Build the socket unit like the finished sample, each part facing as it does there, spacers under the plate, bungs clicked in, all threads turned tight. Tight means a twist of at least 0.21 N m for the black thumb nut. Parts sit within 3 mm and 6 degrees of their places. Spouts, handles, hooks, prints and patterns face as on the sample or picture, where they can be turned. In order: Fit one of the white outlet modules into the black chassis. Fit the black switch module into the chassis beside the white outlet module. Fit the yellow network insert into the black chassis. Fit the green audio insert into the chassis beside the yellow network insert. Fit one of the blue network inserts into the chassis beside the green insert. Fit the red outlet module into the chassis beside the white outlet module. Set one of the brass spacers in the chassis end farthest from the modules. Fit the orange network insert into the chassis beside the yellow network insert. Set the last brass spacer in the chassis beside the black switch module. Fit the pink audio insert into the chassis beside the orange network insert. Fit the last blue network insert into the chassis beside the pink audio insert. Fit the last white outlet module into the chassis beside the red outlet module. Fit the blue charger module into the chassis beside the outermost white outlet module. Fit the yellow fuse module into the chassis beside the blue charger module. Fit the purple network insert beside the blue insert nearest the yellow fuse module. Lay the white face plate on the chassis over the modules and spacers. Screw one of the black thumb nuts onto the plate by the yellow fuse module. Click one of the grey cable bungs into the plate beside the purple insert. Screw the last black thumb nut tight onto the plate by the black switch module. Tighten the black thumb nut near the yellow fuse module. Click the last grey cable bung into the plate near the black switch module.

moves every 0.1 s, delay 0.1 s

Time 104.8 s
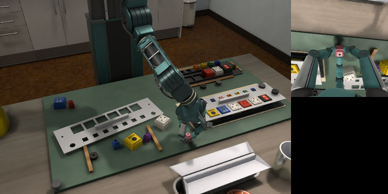C537 R535666412500600500400500506022t500480653i518510653m485509652e491583468

Rt500525485i469482477m526485479
Rt500522488i472484481m519489487
R500500500t500517492i478487487m512493493
Ri479487487
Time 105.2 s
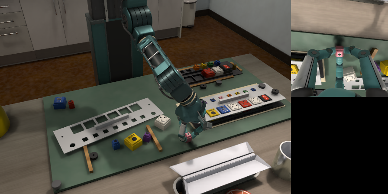C537 R535666412500600500400500506016t500482651i516509651m490506648e491583468

Ri479487487
R500499500i479487487
R500491500
R501480503500499500500
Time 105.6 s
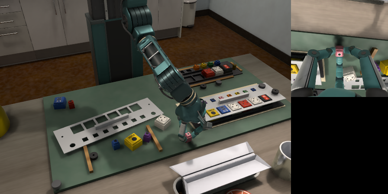C537 R534666412500600500400500506017t500481652i516509651m489506648e491583468

R502466514500494499500t500517491i479486487
R504460529500489499500i479486487
R506467547500482500500t500520490i476484484m515491491
R508481561500477500500t500522488i473483481m518489488
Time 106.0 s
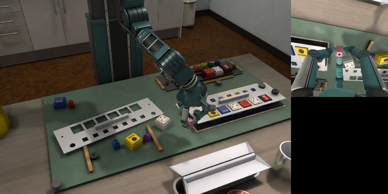C537 R536652419501600500400501496017t500481651i516509651m489506648e488585475

R508493567501474499500t500524486i471481478m520488486
R509499569501473498500i471481478
R509501569501473498500i471481478
R509501569501474497500i471481478
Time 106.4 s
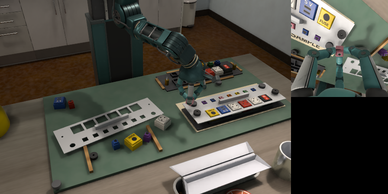C537 R540649446502600500408501460016t500482651i516509651m490506648e481585488

R509500569501474497500i471481478
R509500568501473497500i471480478
R509500568500473497500i471480478
R509501569500473497500i471480478
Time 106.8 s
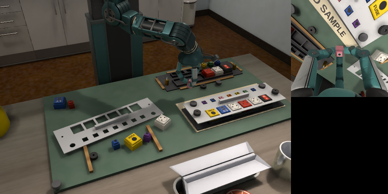C537 R543649474505600501429504429016t500482651i516509651m490506648e471585493

R509501569500474497500i471480478m519488487
R509501569500474498500i472480478
R510501569500474498500t501524486i472480478
R510504567500474498500i472480478
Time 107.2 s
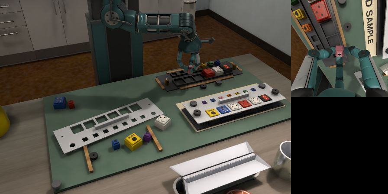C537 R547650502507600501460504409016t500482651i516509651m490506648e469584487

R508517555500479498500t501524486i472479478
R506529540501485499500t501524486i472479478
R503529522501492500500t501524486i472479478
R502521508t501524486i472479478m519488487
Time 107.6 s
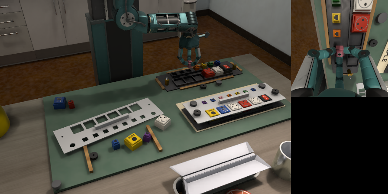C537 R550657522509600502485503401016t500482651i516509651m490506648e479585485

R500512501501499500500t501524486i472479478m519489487
Rt501519490i478482484m512492493
Rt501517491i480483486m510494495
Rt501518491i480483486
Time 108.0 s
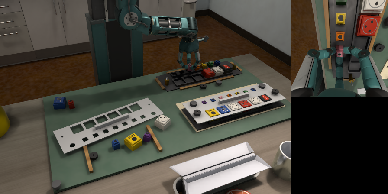C537 R550662523509600503487504401016t500482651i516509651m489506649e482585486

Rt501518491i480483486m510493494
Rt501518491i480483486m511493494
Rt501518491i480483486m510493494
Ri480483486m510493494
Ri480482486m510493494
R501500500499501502500t501518490i480482486m510493494
R501501500499501504500t501518490i480482486m510493494
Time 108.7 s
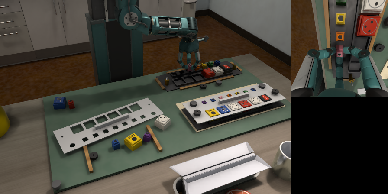C537 R550662523508600503487504401017t500481651i516509651m489506649e482585486

R501505500499501504500t501518490i480482486m510493494
R500509499t501518490i480482485m510493494
R500511500500500500500t501518490i480482485m510493494
R499513499t501520489i479481484m511493493
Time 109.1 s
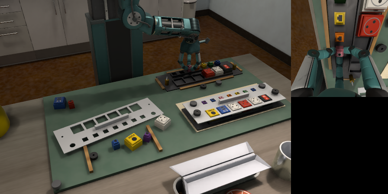C537 R551664523504600502485502401017t500481651i516509651m489506649e485585487

R499511499t501522488i476480482m514491491
Rt501524486i473478479m516490489
Rt501525485i472478477m518489488
Rt501525486i472478478m517489489
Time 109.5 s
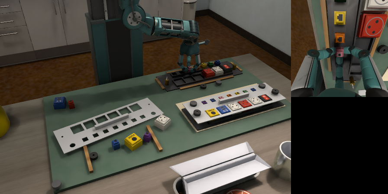C537 R550665523505600502486503401016t500482651i516509651m490506648e486585487

Rt501524486i473478478m517489489
Rt501524486i473478478m517489489
Rt501519490i478484485m513492492
R500503500t500507497i492494496m505497498
R500499500t500499500i500500501m499500500
R500494500t500499500i501500500
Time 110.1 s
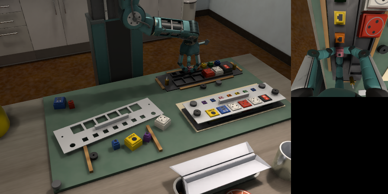C537 R550665523505600502486503401017t500481651i516509651m489506648e486585487

R499488498500499500500t500499500i501501500m499501500
R496482486500495499500t500499500i501501499m498501500
R491480471500491499500t500495500i505503500m493504501
R486487453499485498500t500490500i508505500m488507502
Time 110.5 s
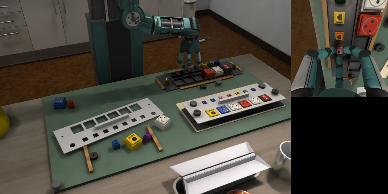C537 R550661521505600502488503401021t500479651i518510652m488507649e483586486

R482495441499480498500t500491501i507504501m489507503
R480500434498478497500t500495501i505503501m491505503
R479501434497478496500
R477501435494478494500
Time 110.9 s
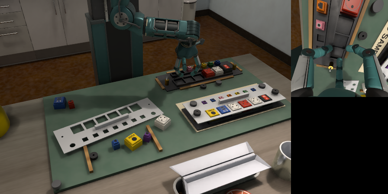C537 R543657499508600503513502401042t500469652i526515652m476514652e477585487

R474501436492477493500
R471501438489478494500m499501500
R469500439487478495500
R467500440484479498500
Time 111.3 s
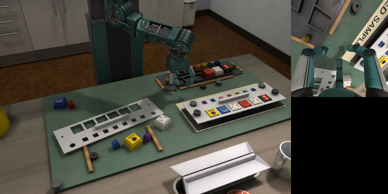C537 R533658473518598498542491410045t500469652i527515653m474515653e474585491

R464501442483479501500
R461501444485479507500
R459500445488479511500
R457500445493479514500
